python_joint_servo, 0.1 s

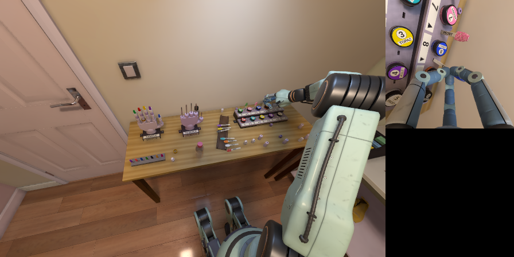R joints 51 40 74 68 52 -79, 557 -432 785, 69 13 -71, 71 -25 65, 0, tips 0 -8 147, 7 4 147, -7 3 147. Torso joints 63. Base. Camera 83 187 1301, 61 -19 -77, -30 -95 0
arm.servo_j([0.886, 0.700, 1.299, 1.183, 0.916, -1.373])
arm.gripper.move(0.000)
arm.move_thumb(0.000, -0.008, 0.147)
arm.move_index(0.007, 0.004, 0.147)
arm.move_middle(-0.007, 0.003, 0.147)
torso.move(0.063)
base.move(0.000, 0.000, 0.000)

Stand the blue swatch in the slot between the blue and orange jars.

arm.servo_j([0.884, 0.712, 1.287, 1.184, 0.915, -1.370])
arm.move_thumb(0.000, -0.004, 0.145)
arm.move_index(0.002, 0.001, 0.144)
arm.move_middle(-0.001, 0.000, 0.144)
